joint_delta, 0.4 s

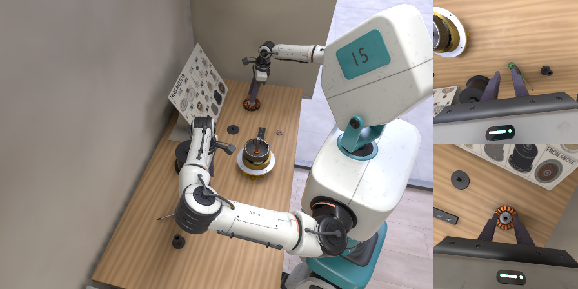R joints 96 48 -109 55 -72 70 -32, 614 -418 69, 17 12 -98, 58 -81 0, 44. L joints 119 33 -116 100 113 -78 79, 460 150 161, 0 0 -100, -35 94 0, 32. Torso joints 378. Base. Camera 54 625 1052, 40 -52 -75, -82 -57 -4

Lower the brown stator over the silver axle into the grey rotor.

R462489504479502470487500
